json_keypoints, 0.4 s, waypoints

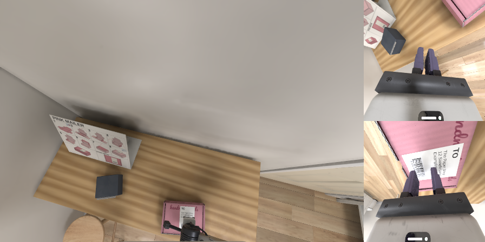R 7 -30 102, 0 0 -100, 100 -7 0, 30. L -58 204 186, 67 -4 -74, -66 -48 -57, 9. Base. Head 0 69. Camera 216 0 976, 36 0 -93, 0 -100 0
{"right": {"points": [7.2, -30.0, 221.9, -17.2, -28.2, 101.9, 32.2, -31.8, 102.0]}, "left": {"points": [-138.3, 208.8, 275.3, -67.6, 197.5, 177.9, -48.5, 211.4, 194.3]}, "base": [0.0, 0.0, 0.000], "head": [0.000, 1.200]}

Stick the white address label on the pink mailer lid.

{"right": {"points": [-9.1, -99.9, 283.3, -48.4, -91.7, 163.4, 29.3, -108.6, 163.1]}, "left": {"points": [-111.1, 222.0, 306.8, -70.1, 196.8, 189.9, -14.3, 239.0, 227.3]}, "base": [0.0, -0.1, 0.000], "head": [-0.002, 1.200]}
